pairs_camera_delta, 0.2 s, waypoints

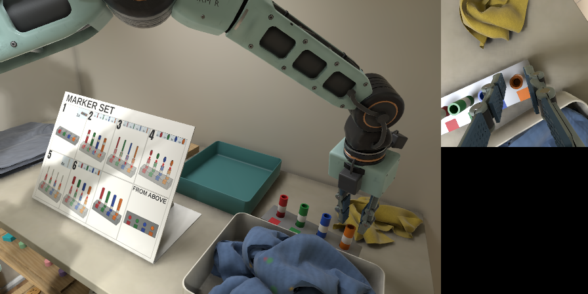R 277 148 592, 19 76 61, 67 36 -65, 30. Base. Camera 494, 6 -90 -44

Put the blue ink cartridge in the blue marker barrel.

position x=+0 y=-8 z=-3 rotation rx=+0.0 ry=+0.0 rz=+0.0 | base forward=+0 left=+0 turn_left=+0.0
